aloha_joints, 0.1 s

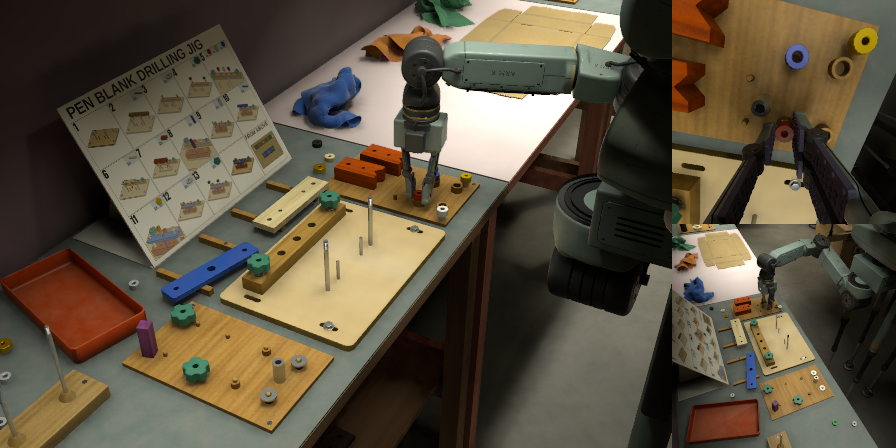R joints 90 107 -80 112 -71 92 102, 602 -226 890, 0 0 -100, -98 -21 0, 18. Torso joints 583. Base. Camera 58 920 1668, 44 -70 -56, -86 -52 -3
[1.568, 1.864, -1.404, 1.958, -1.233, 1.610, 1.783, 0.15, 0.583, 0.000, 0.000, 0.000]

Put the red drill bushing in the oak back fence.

[1.568, 1.868, -1.399, 1.955, -1.227, 1.614, 1.782, 0.00, 0.583, 0.000, 0.000, 0.000]
